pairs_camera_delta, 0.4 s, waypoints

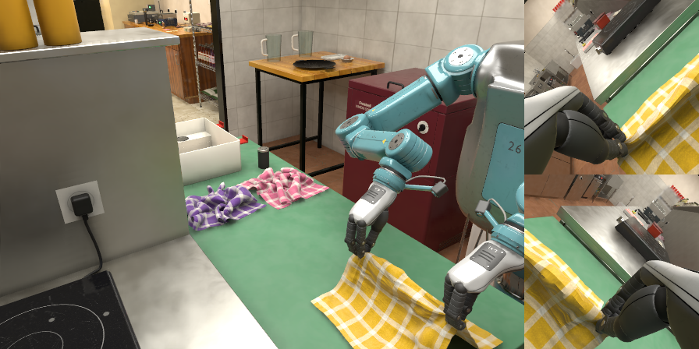R 203 154 815, -6 92 38, -83 17 -53, 0, tips 14 36 125, 18 51 125, 5 49 127. L 313 231 648, -7 92 38, 88 -13 47, 0, tips 16 -38 126, 22 -51 126, 4 -49 125. Base. Camera 601, -3 -90 -44

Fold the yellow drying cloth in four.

R: position x=-28 y=-34 z=-27 rotation rx=-2.8 ry=-2.4 rz=+3.2 thumb thumb_x=+3 thumb_y=+24 thumb_z=-9 index index_x=+1 index_y=-14 index_z=-6 middle middle_x=+0 middle_y=-9 middle_z=-5 | L: position x=-30 y=-35 z=-28 rotation rx=-2.1 ry=-0.6 rz=+4.2 thumb thumb_x=+2 thumb_y=-25 thumb_z=-10 index index_x=-2 index_y=+14 index_z=-7 middle middle_x=+0 middle_y=+6 middle_z=-3
